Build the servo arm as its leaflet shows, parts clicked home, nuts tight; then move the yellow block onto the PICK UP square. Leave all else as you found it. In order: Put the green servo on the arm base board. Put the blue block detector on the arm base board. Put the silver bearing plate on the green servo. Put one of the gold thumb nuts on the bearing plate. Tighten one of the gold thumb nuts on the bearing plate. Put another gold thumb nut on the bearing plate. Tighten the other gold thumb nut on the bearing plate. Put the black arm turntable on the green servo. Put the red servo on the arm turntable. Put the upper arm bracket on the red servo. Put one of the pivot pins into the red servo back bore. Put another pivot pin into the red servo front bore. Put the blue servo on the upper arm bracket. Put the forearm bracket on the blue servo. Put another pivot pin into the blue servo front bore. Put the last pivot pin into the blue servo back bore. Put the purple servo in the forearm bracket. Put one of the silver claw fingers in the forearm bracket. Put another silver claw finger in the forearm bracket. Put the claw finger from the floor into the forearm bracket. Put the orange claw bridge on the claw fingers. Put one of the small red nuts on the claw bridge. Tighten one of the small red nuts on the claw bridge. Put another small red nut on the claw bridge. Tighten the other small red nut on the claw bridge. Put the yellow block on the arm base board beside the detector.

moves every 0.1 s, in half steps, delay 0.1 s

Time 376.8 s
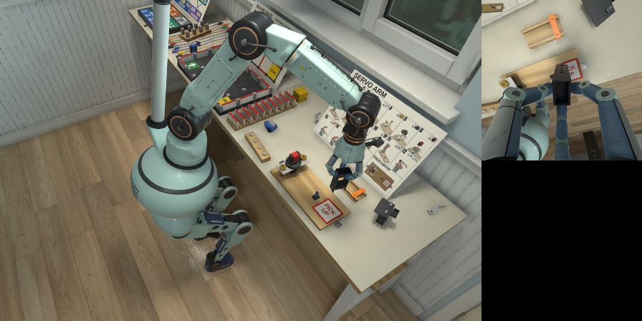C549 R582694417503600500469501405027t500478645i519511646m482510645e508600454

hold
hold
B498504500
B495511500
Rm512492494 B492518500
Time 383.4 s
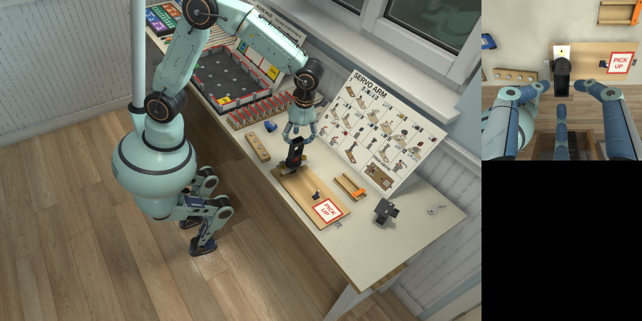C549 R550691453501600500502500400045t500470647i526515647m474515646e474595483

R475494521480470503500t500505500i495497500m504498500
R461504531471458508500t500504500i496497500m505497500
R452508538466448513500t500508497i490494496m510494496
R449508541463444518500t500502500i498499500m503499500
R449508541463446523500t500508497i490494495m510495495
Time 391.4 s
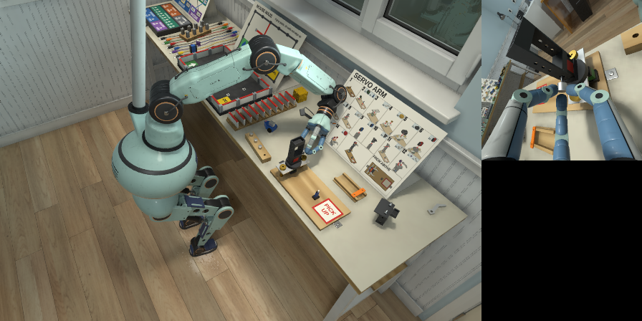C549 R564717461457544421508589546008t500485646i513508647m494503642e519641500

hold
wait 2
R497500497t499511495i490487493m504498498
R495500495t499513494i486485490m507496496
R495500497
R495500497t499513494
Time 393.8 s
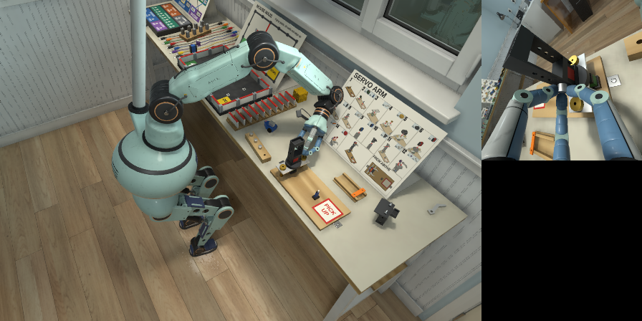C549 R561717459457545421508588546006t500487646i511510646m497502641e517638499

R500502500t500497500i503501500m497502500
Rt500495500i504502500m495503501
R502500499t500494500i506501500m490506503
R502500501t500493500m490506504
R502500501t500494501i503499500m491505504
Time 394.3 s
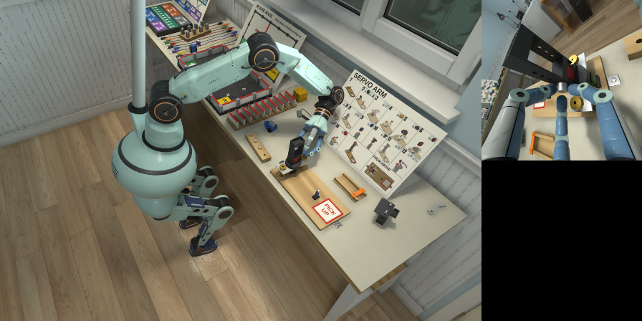C549 R561717459457544422508589546015t500483646i516511646m492505642e518639499

R502500501t500495501m494503503
Rm496502502
hold
Rt500502500
hold
Rt500503500
hold
R501500502499500498500
R511496511499500496500
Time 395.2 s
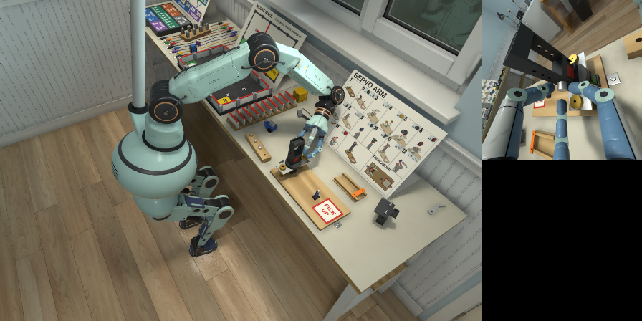C549 R562717459457545422508588546026t500479647i519511646m482510647e518639499

R520492521500502492500t500499500i501501500m498501500
R511494532502504479500
R492498539505508465500
R466502542511518456500
R445506535518526452500
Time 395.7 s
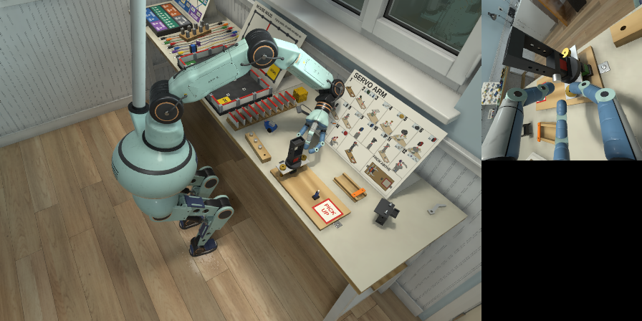C549 R563716466462552424523585547028t500478647i519511646m481511647e516635501

R425508520527534455500
R408512504536540463500
R401512487540544473500
R404512476544544478500
R415508469545542475500
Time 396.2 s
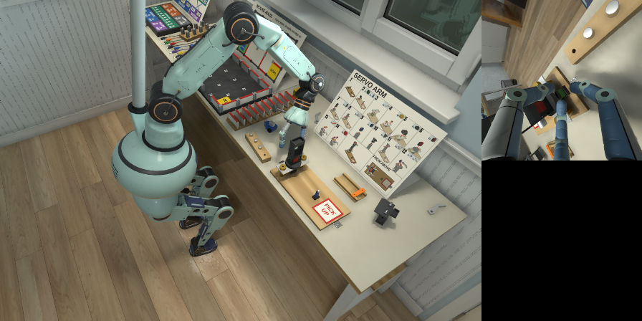C549 R545720471467579449563559550029t500478647i520511646m480511647e498611495

R430502463545542469500
R457492456538540463500
R483484453528536459500
R501482456517528462500
R508482462507520471500
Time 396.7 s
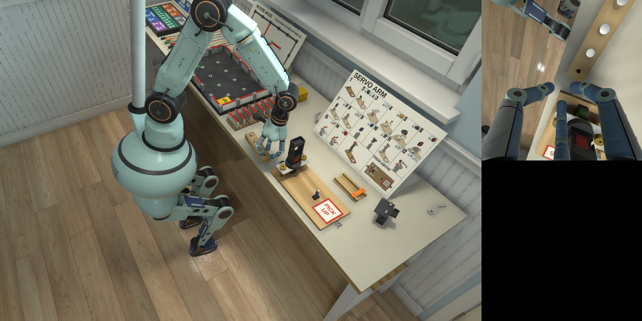C549 R527720461486599497594514532029t500478647i520511646m480511647e478597484

R508488477502510485500
hold
hold
hold
B499502500
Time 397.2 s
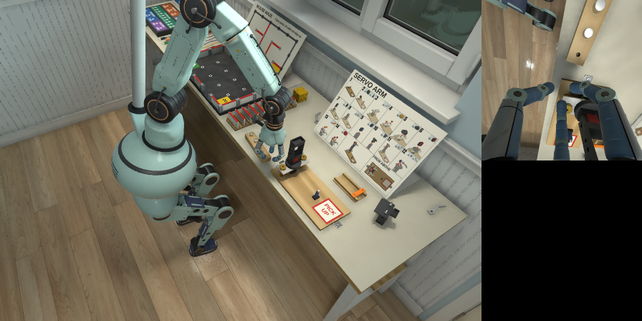C549 R529718456500600501597500524029t500478647i520511646m480511647e473594483

B495508500
B490517500
R497498503499500498500 B485524499
B483528499
B483528499
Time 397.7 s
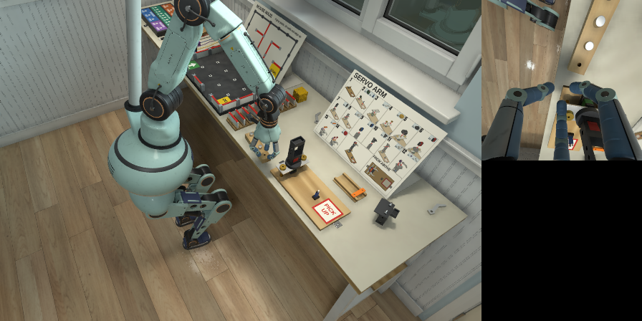C549 R523718460500600501597500524029t500478647i520511646m480511647e467594487

B485525499
B489519500
B493511500
hold
hold
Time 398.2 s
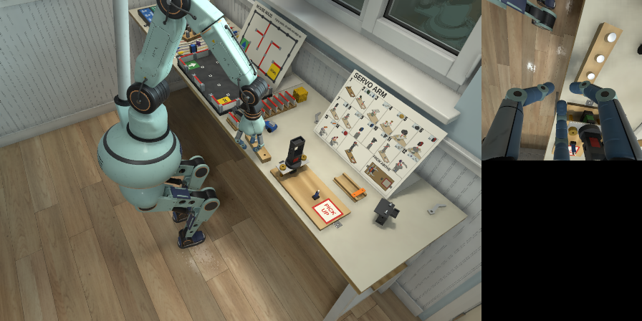C549 R511718468500600501597499524029t500478647i520511646m480511647e455594495

hold
hold
hold
hold
R506502509488506495500
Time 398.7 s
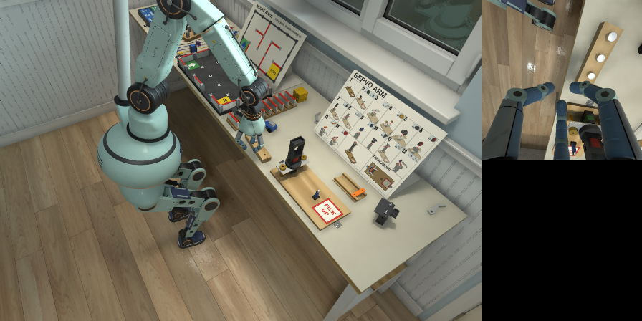C549 R512718468500600501597500523029t500478647i520511646m480511647e456594495

R513502519477514490500
R517502526469518486500
R520500528466520482500
R523502531465520478500
R523502531465520476500
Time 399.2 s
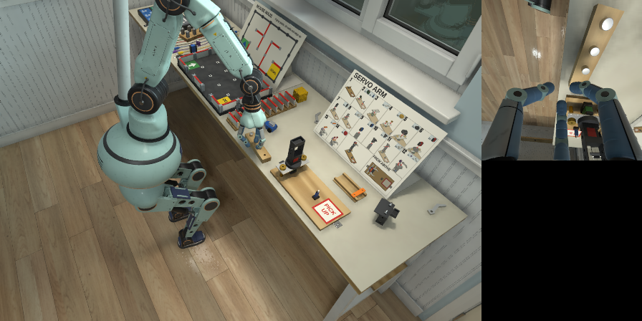C549 R516718472509597480599493512029t500478647i520511646m480511647e452593500

R525502531467520476500
R521502525471518477500
R520502521475514478500
R514510515483508484500
R506520507492504492500
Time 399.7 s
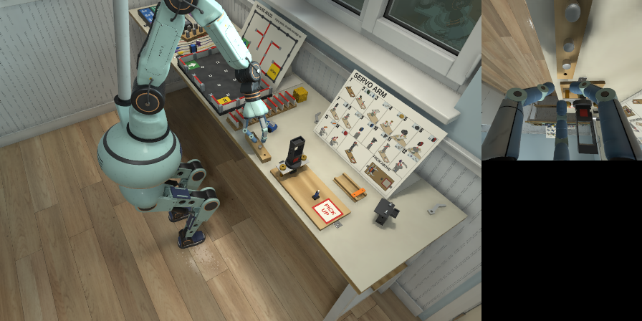C549 R521718479522586453597476501029t500478647i520511646m480511647e456595506

R502516501497502497500
hold
hold
hold
hold
hold
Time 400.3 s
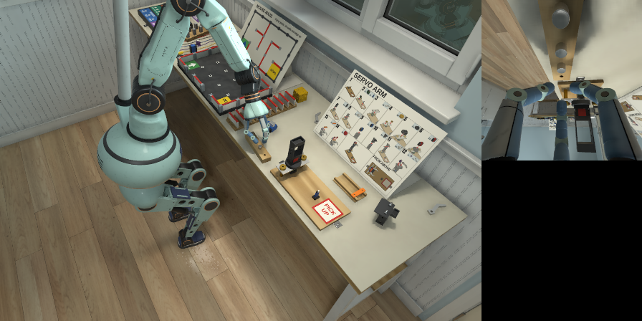C549 R523721481525581448596471500029t500478647i520511646m480511647e460597508

R498522501
R498544501
R500544500
R500532500
R498518501
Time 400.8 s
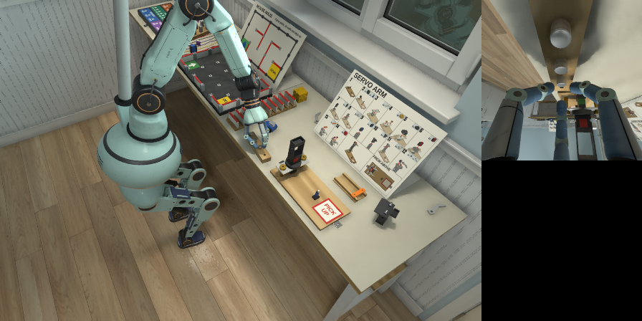C549 R522729481525582448596471500029t500478647i520511646m480511647e465600509

hold
Rt500499500
Rt500504500i495497500m505497500
Ri491495500m509495500
Rt500504500i491495500m505498500
Rt500505500i495497500m505497500
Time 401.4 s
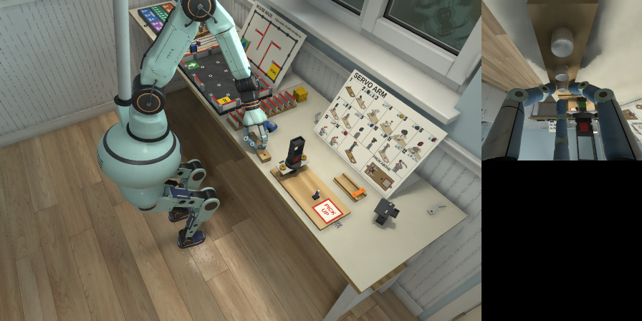C549 R522730481525582448596471500025t500480646i518510647m482510647e467601509

Rt500501500i499499499m502499499
Rt500504498i496496497m506496497
Rt500506496i492494494m508495495
Rt500506497i493494495m507496496
Rt500506498i493493496
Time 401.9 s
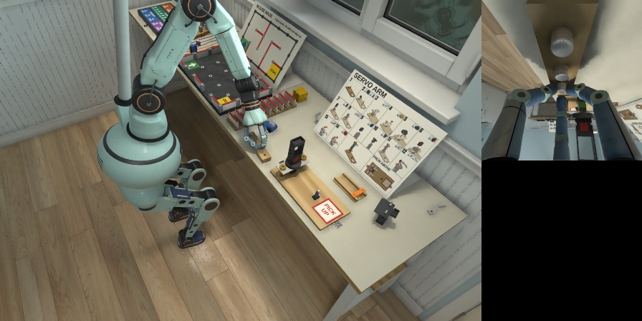C549 R522730481525582448596471500012t500484646i512509646m491505645e467601509

Rt500506498
Ri495492497
hold
hold
R500480500
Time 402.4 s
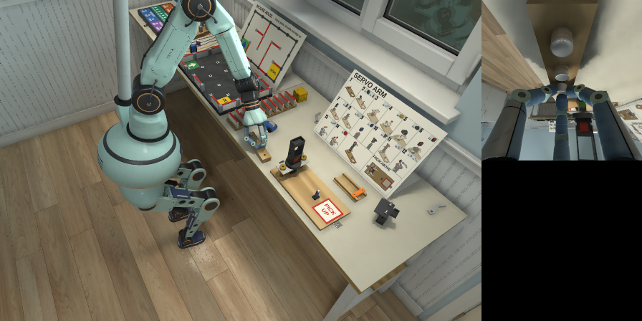C549 R522730481525582448596471500008t500484646i511509646m495503642e467601509

R500460500
R498448501
R500440500
R501426498503502497500i496491496
R502416491506506492500
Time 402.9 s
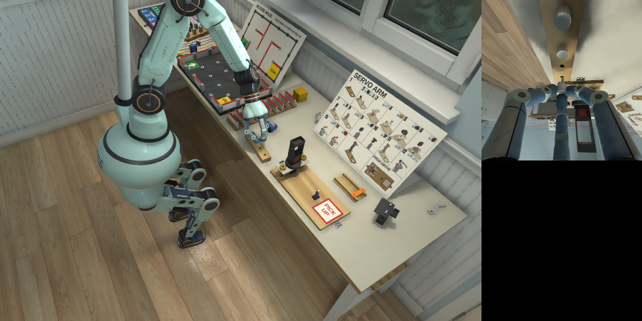C549 R522721481525581448596471500008t500484646i511509646m495503642e458596507

R504428482516512483500
R509450471528518474500
R511472458540526464500
R512488453545528461500
R509494464533522470500
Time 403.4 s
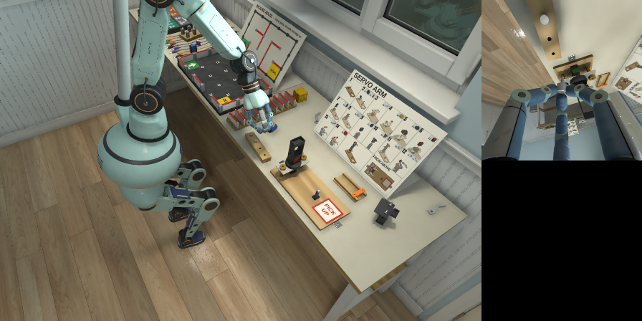C549 R524704476533585459589457484008t500484646i512508646m495503642e440589503

R507496479520514482500
R505498488514508490500
R503498489514506492500i496491497
R503498489514506490500
R503498489514508490500
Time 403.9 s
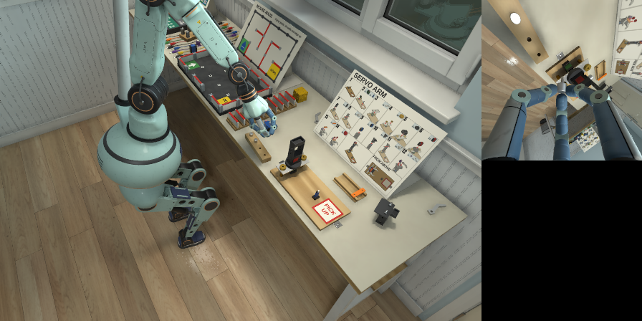C549 R527703469546585475574448457008t500484646i512508646m495503642e438589503

R503500489514508490500
R506500490514508490500
R505498488516508490500
R507496486520508488500
R508496483520508488500
